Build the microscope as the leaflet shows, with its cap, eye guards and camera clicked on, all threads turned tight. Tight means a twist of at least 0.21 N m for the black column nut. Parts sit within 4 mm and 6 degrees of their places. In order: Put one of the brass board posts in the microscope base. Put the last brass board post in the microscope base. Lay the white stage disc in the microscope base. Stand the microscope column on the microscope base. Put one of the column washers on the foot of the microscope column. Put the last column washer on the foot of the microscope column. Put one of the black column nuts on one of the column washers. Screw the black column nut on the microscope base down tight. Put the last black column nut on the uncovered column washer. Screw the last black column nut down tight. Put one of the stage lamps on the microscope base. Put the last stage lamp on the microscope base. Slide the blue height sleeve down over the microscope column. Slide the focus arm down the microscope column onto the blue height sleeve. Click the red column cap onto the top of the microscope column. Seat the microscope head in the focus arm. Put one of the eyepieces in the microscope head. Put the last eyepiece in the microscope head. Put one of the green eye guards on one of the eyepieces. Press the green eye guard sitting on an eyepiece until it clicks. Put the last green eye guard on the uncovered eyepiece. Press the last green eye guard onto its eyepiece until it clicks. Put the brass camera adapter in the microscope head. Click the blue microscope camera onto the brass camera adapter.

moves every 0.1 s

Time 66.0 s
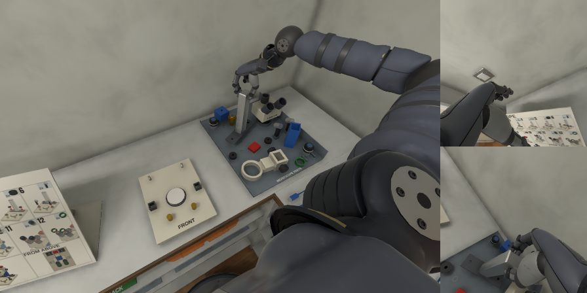C551 R524607398501600500420501561022t515528624i524565625m506566626r490542557l478541551e602554330 L384553298500600500564500423096t515512623i521394624m504394625r487393622l472396602e375539210 E460550

Rr500501499
R500497499
hold
hold
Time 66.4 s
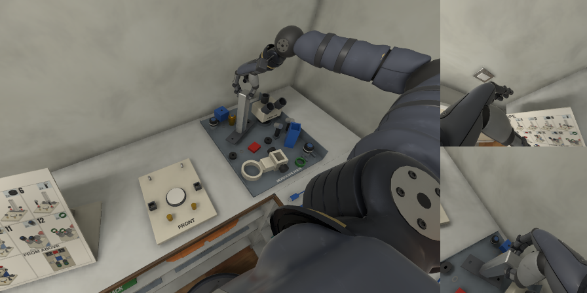C551 R525607398501600500420501561022t515528624i524565625m506566626r490542556l478542551e602554330 L384553298500600500564500423096t515512623i521394624m504394625r487393622l472396602e375539209 E460550

R500496498
hold
hold
hold
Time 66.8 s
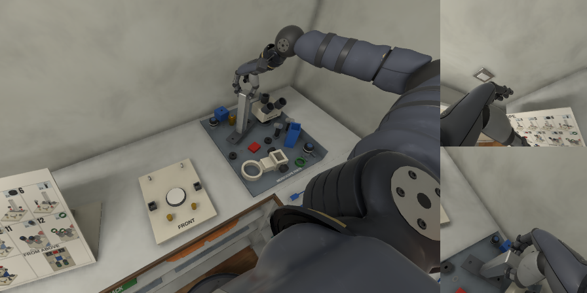C551 R525607398501600500420501561022t515528624i524565625m506566625r490542556l478542551e602555330 L383553298500600500564500423096t515512623i521394624m504394625r487393622l472396602e374539209 E460550

R491489493
R481481487500502500500
R472475481501504500500
R468474477500505500500
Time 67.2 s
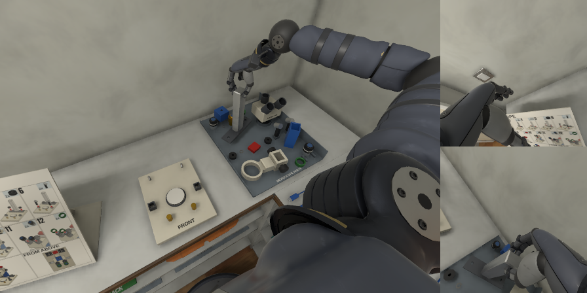C551 R518601393501600500422501563022t515528624i524565625m506566625r490542556l478542551e601554331 L383553298500600500564500423096t515512623i521394624m504394625r487393622l472396602e374539209 E460550

R465476475500506500500
R463480475500507500500e484486512
R463485474500508500500e481484515
R462487474500508500500e479484516
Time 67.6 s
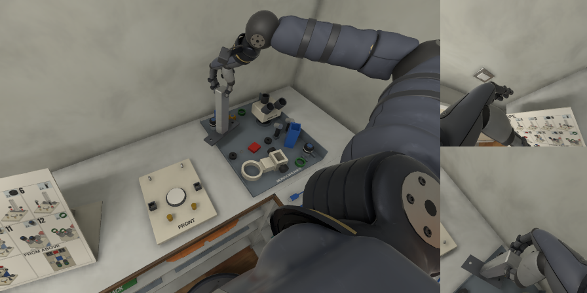C551 R502594383501600500429500570022t515528624i524565625m506566625r490542556l478542551e595549336 L384553298500600500564500423096t515512623i521394624m504394625r487393622l472396602e374539209 E460550

R462493472499508500500e474482517
R461495472499509500500
R461497473500509500500
R461498473500509501500
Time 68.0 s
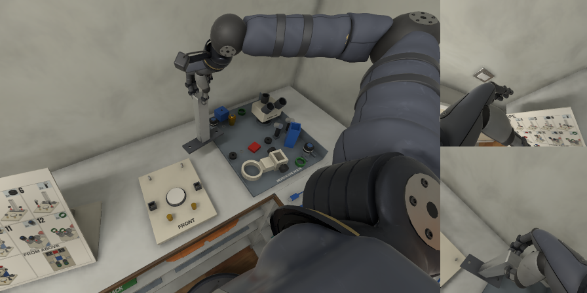C551 R486592372501600500438501579022t515528624i524565625m506566626r490542556l478542551e582541344 L384553298500600500564500423096t515512623i521394624m504394625r487393622l472396602e375539210 E460550

R461498473500509501500
R462498473500508500500
R461499473500507500500e451484512
R462502473500507500500e449483508
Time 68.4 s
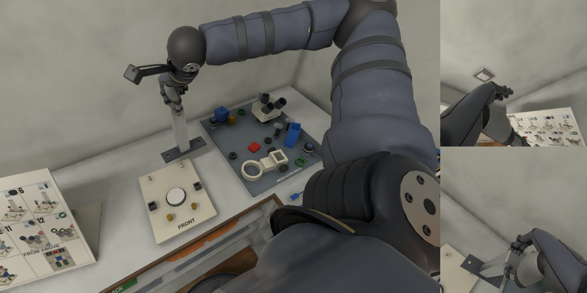C551 R469593361500600500448501585022t515528624i524565625m506566626r490542556l478542551e562535351 L384553298500600500564500423096t515512623i521394624m504394625r487393622l472396602e375539209 E460550

R464509475500506500500
R468517477500505500500
R476520482
R485518489
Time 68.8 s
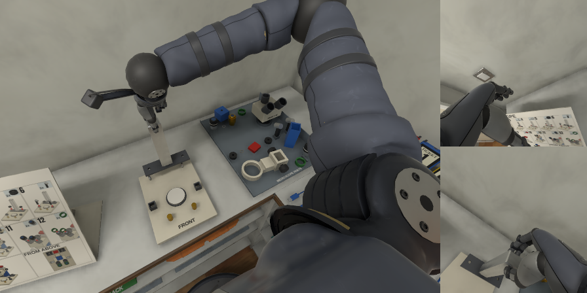C551 R456600352501600500454501589022t515528624i524565625m506566626r490542556l478542551e543533353 L384553298500600500564500423096t515512623i521394624m504394625r487393622l472396602e375539210 E460550

R494509495
hold
R501497499
hold
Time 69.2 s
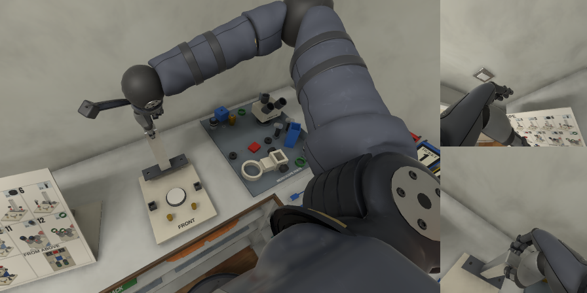C551 R454603350500600499454501589022t515528624i524565625m506566626r490542556l478542551e540535353 L384553298500600500564500423096t515512623i521394624m504394625r487393622l472396602e375539210 E460550

hold
R500500500500501501500
R501502500
R502503500499501501500
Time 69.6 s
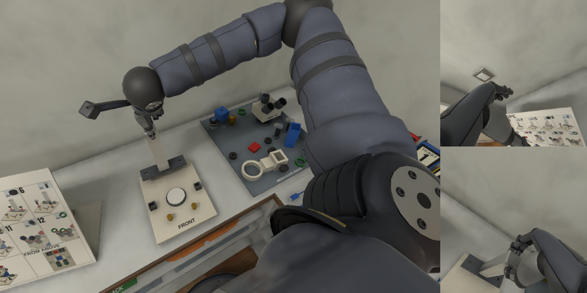C551 R454603350499600499455500589022t515528624i524565625m506566626r490542556l478542551e541536353 L384553298500600500564500423096t515512623i521394624m504394625r487393622l472396602e375539210 E460550

R502503499
R501503499
R500502499
R500502499e497498499
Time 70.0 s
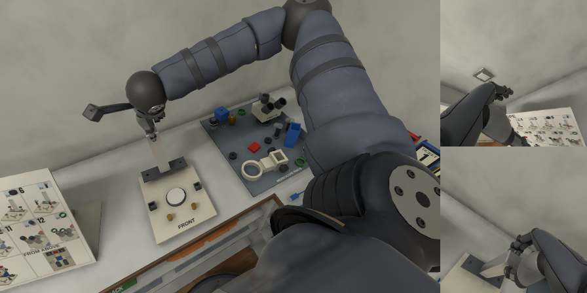C551 R454606350499600498455501589022t515528624i524565625m506566626r490542556l478542551e541537354 L384553298500600500564500423096t515512623i521394624m504394625r487393622l472396602e375539210 E460550

R500503500
R500503500t501526490m500486494r500501500
R500503500
R500503499
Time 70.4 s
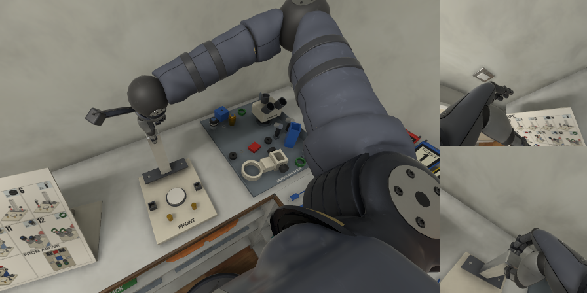C551 R454608351499600498455501589022t515528624i524565625m507566626r490543556l478542551e540537354 L384553298500600500564500423096t515512623i521394624m504394625r487393622l472396602e375539210 E460550

R500503499500501500500
R501503499
R501503500
R501504500
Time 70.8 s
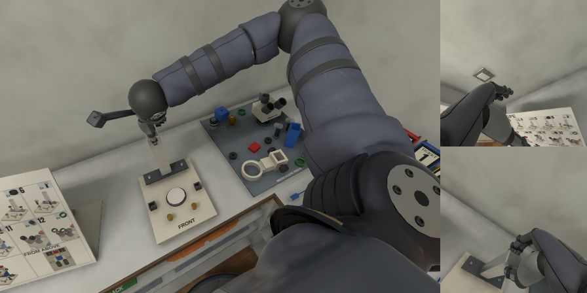C551 R454610351499600499456501590022t515528624i524565625m507566625r490543556l478542551e539538354 L384553298500600500564500423096t515512623i521394624m504394625r487393622l472396602e375539210 E460550

R501498500
hold
hold
hold
